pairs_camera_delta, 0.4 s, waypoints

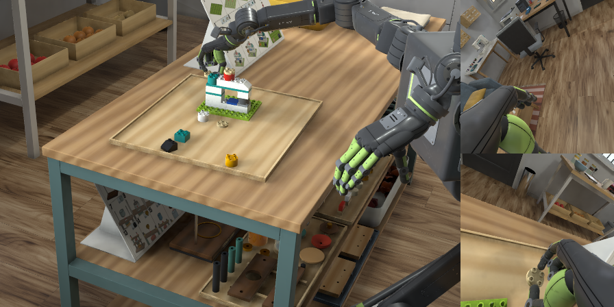R -62 -238 2191, -14 90 41, -70 -38 61, 15, tips 17 25 107, 17 67 108, 6 45 62, -10 42 56, -22 42 51. L 240 44 1216, -4 87 49, 98 -6 19, 96, tips 15 12 123, 21 -106 124, 4 -106 125, -13 -107 122, -28 -104 102. Base. Camera 912, 4 -87 -49

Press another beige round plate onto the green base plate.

R: position x=+78 y=+39 z=-48 rotation rx=+0.6 ry=-15.2 rz=-8.1 grip=-15 thumb thumb_x=+0 thumb_y=+3 thumb_z=-2 index index_x=+0 index_y=-4 index_z=-2 middle middle_x=+0 middle_y=+0 middle_z=+1 ring ring_x=+0 ring_y=+0 ring_z=+0 little little_x=+0 little_y=+0 little_z=+0 | L: position x=+1 y=+0 z=+0 | base forward=+0 left=+0 turn_left=+0.0
